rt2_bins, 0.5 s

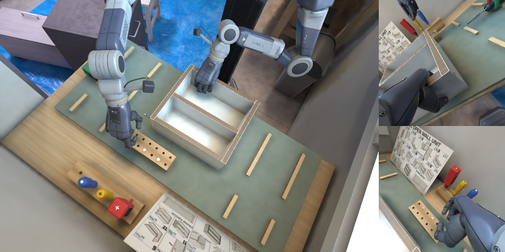R 665 -37 187, -19 22 -96, 95 30 -12, 10, tips 18 29 106, 17 65 108, 6 43 74, -10 40 66, -22 39 59. L 331 28 65, -5 1 -100, -100 4 5, 10, tips 15 -32 124, 22 -57 125, 4 -58 125, -13 -58 122, -28 -56 109. Base. Camera 798 170 840, -34 -12 -93, -49 87 7

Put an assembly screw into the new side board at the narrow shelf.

0 139 141 91 95 98 170 228 128 128 128 128 128 128 128 128 128 128 128 128 128 128 128 128 128 128 128 128 128 255 128 128 128 128 127 129 128 128 128 128 128 128 128 128 128 128 128 128
